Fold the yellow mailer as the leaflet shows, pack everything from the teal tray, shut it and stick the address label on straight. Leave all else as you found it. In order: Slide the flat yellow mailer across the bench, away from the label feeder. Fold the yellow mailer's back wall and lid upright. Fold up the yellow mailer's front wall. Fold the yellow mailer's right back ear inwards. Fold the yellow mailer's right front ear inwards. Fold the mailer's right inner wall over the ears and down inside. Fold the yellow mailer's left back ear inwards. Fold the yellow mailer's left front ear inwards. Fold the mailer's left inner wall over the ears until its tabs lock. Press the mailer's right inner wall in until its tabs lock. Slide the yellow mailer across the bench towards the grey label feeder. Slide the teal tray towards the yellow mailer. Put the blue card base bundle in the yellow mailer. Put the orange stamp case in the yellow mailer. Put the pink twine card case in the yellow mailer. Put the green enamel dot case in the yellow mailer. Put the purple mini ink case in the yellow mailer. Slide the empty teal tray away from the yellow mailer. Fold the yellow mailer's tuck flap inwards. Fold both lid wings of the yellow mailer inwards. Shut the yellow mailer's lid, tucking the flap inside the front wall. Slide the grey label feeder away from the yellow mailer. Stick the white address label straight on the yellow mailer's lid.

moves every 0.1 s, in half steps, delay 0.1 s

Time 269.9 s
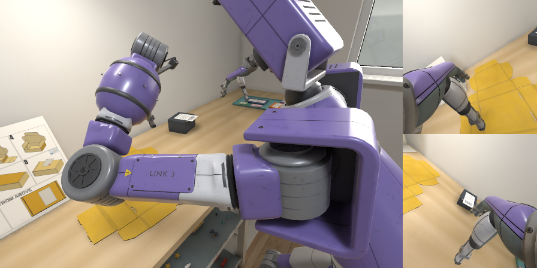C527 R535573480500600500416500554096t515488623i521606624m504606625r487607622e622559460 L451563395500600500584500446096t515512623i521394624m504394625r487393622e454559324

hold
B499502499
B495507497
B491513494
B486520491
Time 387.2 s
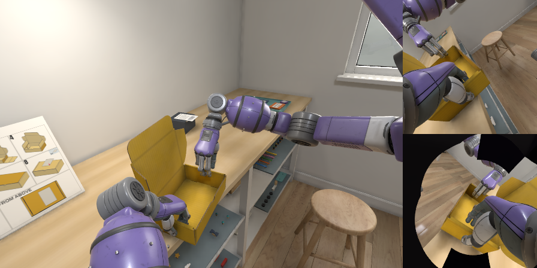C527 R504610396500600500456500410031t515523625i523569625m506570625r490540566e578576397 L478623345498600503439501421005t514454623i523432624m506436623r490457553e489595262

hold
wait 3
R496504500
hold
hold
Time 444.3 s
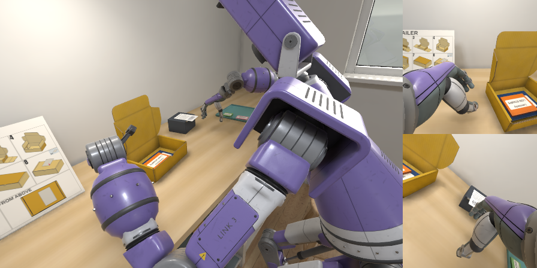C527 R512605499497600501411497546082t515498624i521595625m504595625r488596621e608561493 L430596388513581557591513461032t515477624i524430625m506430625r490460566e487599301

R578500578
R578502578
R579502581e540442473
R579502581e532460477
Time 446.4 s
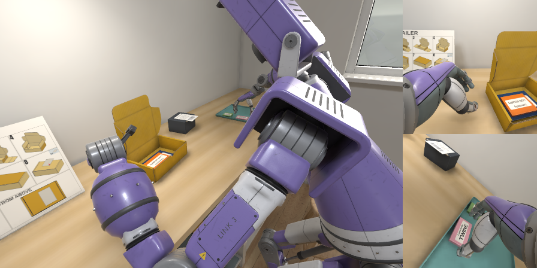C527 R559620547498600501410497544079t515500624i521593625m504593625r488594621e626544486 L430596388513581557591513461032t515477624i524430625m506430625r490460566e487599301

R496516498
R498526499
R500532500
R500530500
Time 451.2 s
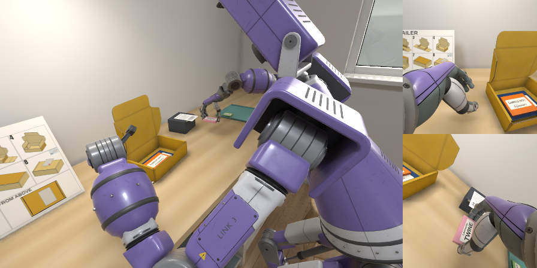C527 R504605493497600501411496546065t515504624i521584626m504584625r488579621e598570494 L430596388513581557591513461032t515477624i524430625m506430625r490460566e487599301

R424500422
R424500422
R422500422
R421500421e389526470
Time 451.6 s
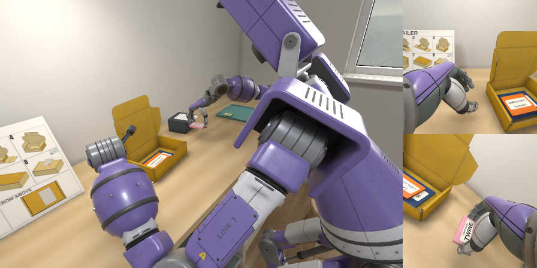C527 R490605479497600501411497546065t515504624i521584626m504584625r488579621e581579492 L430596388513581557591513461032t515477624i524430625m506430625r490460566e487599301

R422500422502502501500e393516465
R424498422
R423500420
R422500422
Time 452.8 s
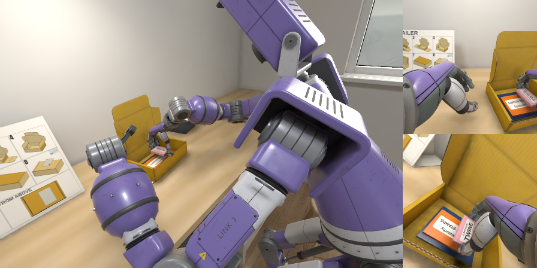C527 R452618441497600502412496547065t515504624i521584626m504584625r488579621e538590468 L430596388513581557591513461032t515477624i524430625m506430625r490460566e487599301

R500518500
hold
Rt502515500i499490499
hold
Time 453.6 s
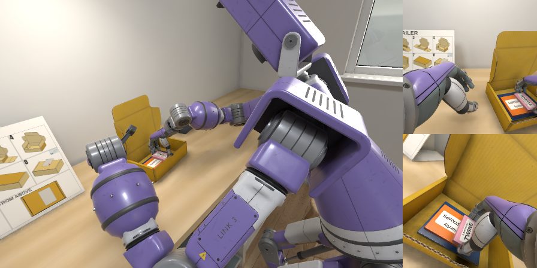C527 R452622441497600502412496547066t517503624i521584625m504584625r488579621e539591468 L430596388513581557591513461032t515477624i524430625m506430625r490460566e487599301

R500470500t499498500i500502500m500502500r500503500
R500448500t500498500i500502500m500503500r500503500
R503430503t500498500i500502500r500503500e485466511
R515426515t500499500i500505500m500504500r500506500e495462522
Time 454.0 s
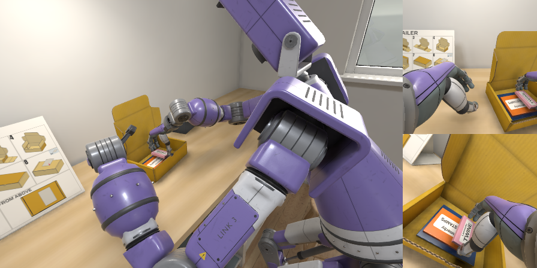C527 R452616441497600502412496547071t516501624i521586625m504587625r488581621e537589468 L430596388513581557591513461032t515477624i524430625m506430625r490460566e487599301

R532438533t500502500r500510500
R550464556r500508500
R564482575
R573496583t499501500
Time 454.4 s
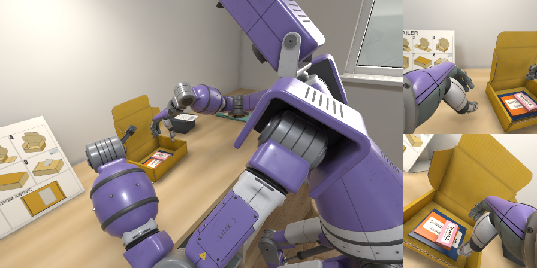C527 R458603448496600502412496547075t516501624i521591625m504591625r488590621e541583475 L430596388513581557591513461032t515477624i524430625m506430625r490460566e487599301

R575496584
R573496583500502500500e594488551
R573496585e598480546
R571500584
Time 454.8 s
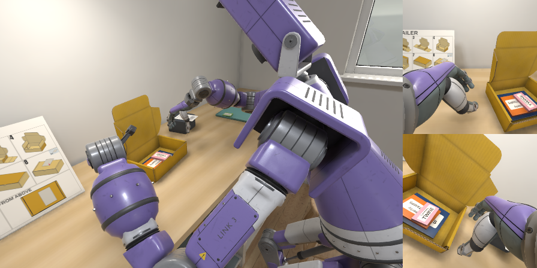C527 R474602465496600502412495548074t515502624i521591625m504591625r488591621e559583486 L430596388513581557591513461032t515477624i524430625m506430625r490460566e487599301

R567500587
R565504588
R561504591
R560506593500502500500
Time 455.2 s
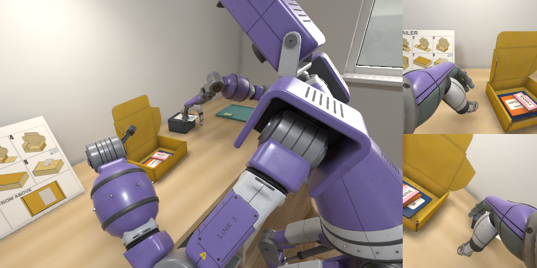C527 R490602486496600502412496548074t515502624i521591625m504591625r488591621e585576493 L430596388513581557591513461032t515477624i524430625m506430625r490460566e487599301

R559506592
R559506592
R560506593
R560506595500502500500
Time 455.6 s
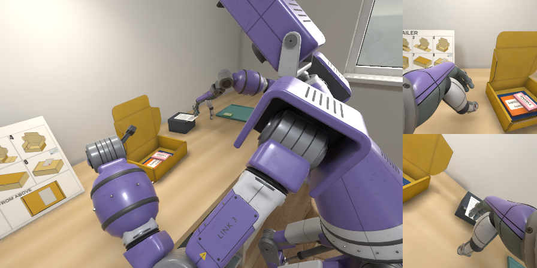C527 R501603503496600502413496549074t515502624i521591625m504591625r488591621e598570494 L430596388513581557591513461032t515477624i524430625m506430625r490460566e487599301

R560506595
R560506593
R562506596
R560506595500502500500
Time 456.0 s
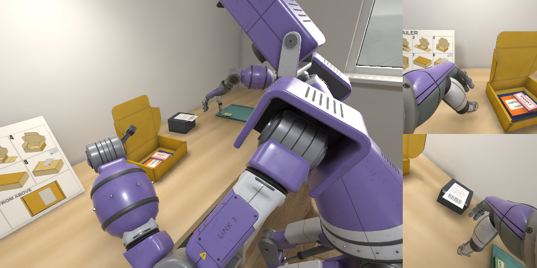C527 R514604522496600502413496549074t515502624i521591625m504591625r488591621e610561493 L430596388513581557591513461032t515477624i524430625m506430625r490460566e487599301

R560506595
R560506593
R560506593
R557510587503502499500
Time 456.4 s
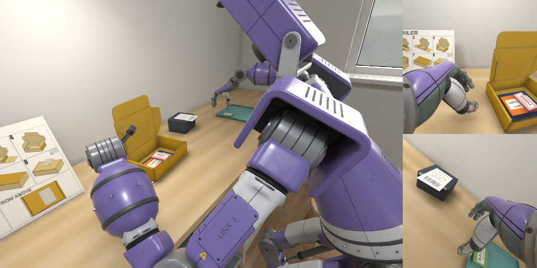C527 R528605544496600502413496550074t515502624i521591625m504591625r488591621e613557492 L430596388513581557591513461032t515477624i524430625m506430625r490460566e487599301

R553518581e485516505
R538532559e483518504
R526542541
R513554521
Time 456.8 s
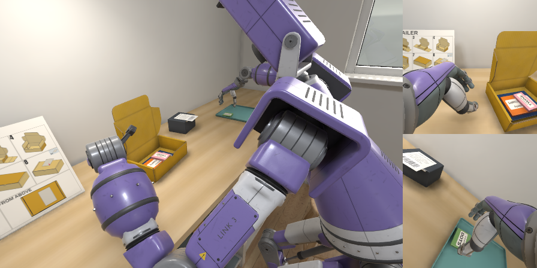C527 R537609558496600502414495550074t515502624i521591625m504591625r488591621e611560493 L430596388513581557591513461032t515477624i524430625m506430625r490460566e487599301

R503554508
R500536500
hold
hold
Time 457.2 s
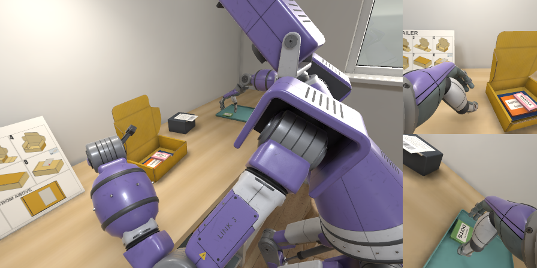C527 R539619561496600502414496550074t515502624i521591625m504591625r488591621e609564493 L430596388513581557591513461032t515477624i524430625m506430625r490460566e487599301

hold
R496502500t500503500i500497500m500497500r500497500
R493506501500498500500i500498500m500499500r500496500
R491508501t500508500i500496500m500498500r500496500
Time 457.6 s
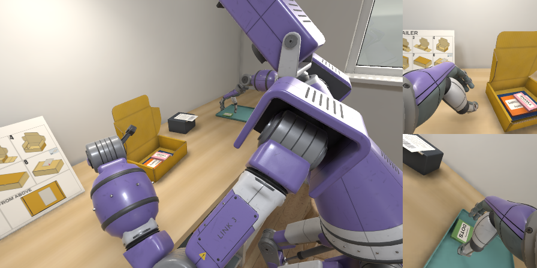C527 R538619561496600503414495550071t515503624i521590625m504589625r488590621e608565493 L430596388513581557591513461032t515477624i524430625m506430625r490460566e487599301

R493508501t500503500m500497500
R497516501t500505500i500496500m500498500
R498526499t500499500i500499500m500498500
R500532500t500499500
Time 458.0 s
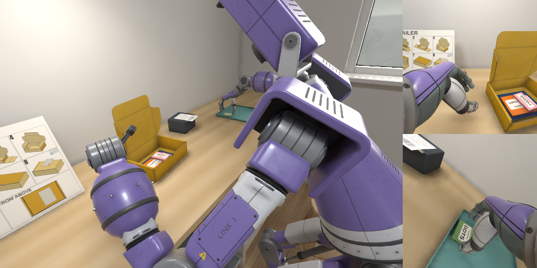C527 R537621561496600503413496550064t515508624i521586625m504587625r488587621e607566493 L430596388513581557591513461032t515477624i524430625m506430625r490460566e487599301

R500530500
R500518500
hold
hold
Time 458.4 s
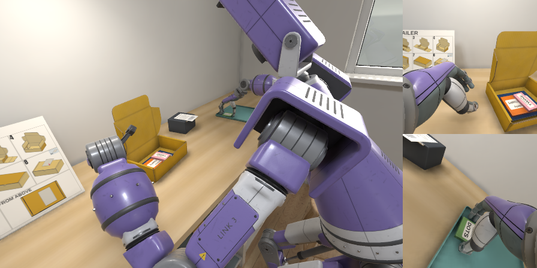C527 R537626561496600503413495550064t515507624i521586625m504587625r488587621e606568493 L430596388513581557591513461032t515477624i524430625m506430625r490460566e487599301

Rt500503500i500497500m500497500r500497500
R500508500t500506500i500495500m500495500r500495500
R500506500i500495500m500495500r500495500
R500504500499498502500t500506500i500495500m500495500r500495500
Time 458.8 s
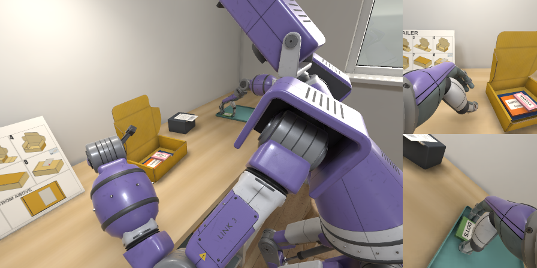C527 R537626561497600502413496550060t515508624i521583625m504583625r488584621e605568493 L430596388513581557591513461032t515477624i524430625m506430625r490460566e487599301

Ri500495500m500495500r500495500
R497502501t500505500i500495500m500495500r500495500
Rt500505500i500495500m500495500r500495500
Rt500502500i500499500m500499500r500494500
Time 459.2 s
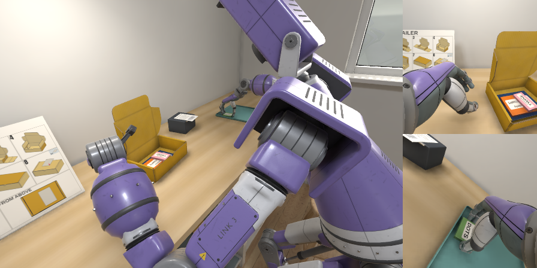C527 R537626561496600502413496549053t515510624i521578625m504578625r488578621e605569493 L430596388513581557591513461032t515477624i524430625m506430625r490460566e487599301

Rt500508500i500498500
Rt501514499i500495499m500498499r500499500
Rt501518499i500493499m500496499r500499500
hold
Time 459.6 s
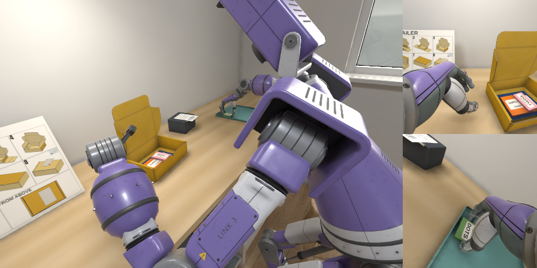C527 R537626561496600502413496549051t515511624i521577625m504577625r487576622e605569493 L430596388513581557591513461032t515477624i524430625m506430625r490460566e487599301

Rt500517498i499492499m500495499
hold
Rr500497499
R500502500
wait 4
R500498500
R500492500
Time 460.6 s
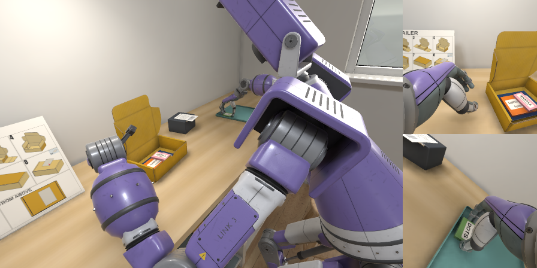C527 R537626561496600502413496549050t515512624i521577625m504577625r487576621e605569493 L430596388513581557591513461032t515477624i524430625m506430625r490460566e487599301

R500480500
R498466499
R498446499
R497428497
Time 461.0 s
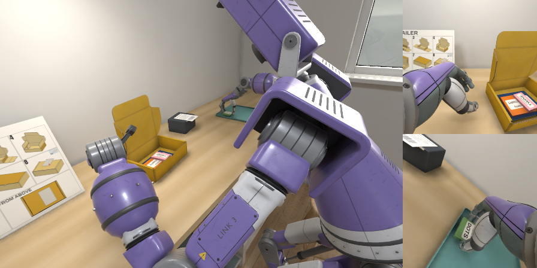C527 R537622561496600502413496549050t515512624i521577625m504577625r487576621e606567493 L430596388513581557591513461032t515477624i524430625m506430625r490460566e487599301

R486426477
R472438453
R456458429
R445478414t499516498i500491499r501499500
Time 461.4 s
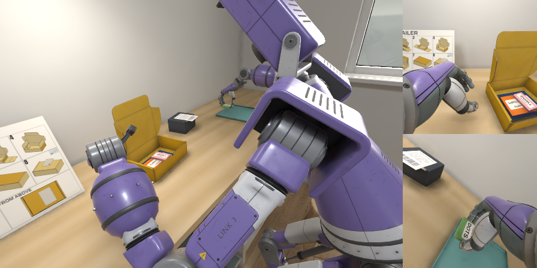C527 R534608557496600502413496549050t515512624i520577625m504577625r487576621e610561493 L430596388513581557591513461032t515477624i524430625m506430625r490460566e487599301

R441492408
R440496405
R441496408
R442496406
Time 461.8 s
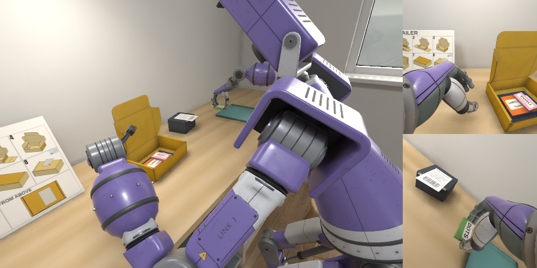C527 R521605535496600502413496549050t515512624i521577625m504577625r488576621e611559493 L430596388513581557591513461032t515477624i524430625m506430625r490460566e487599301

R440494405
R442496406498498499500e465528507
R440496405
R441496408
